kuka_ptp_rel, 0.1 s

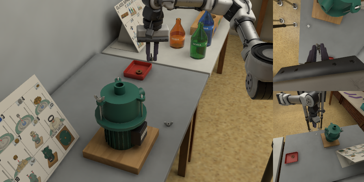R joints 69 107 -69 113 -66 101 -66, 644 -58 292, 1 0 -100, 89 45 1, 15. Torso joints 592. Base. Camera 296 899 845, 33 -75 -57, -92 -39 -1

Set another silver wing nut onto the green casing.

PTP_REL {A1 -3.56, A2 -0.37, A3 0.22, A4 -2.17, A5 -0.49, A6 1.40, A7 -7.60}
GRIP(0.0)
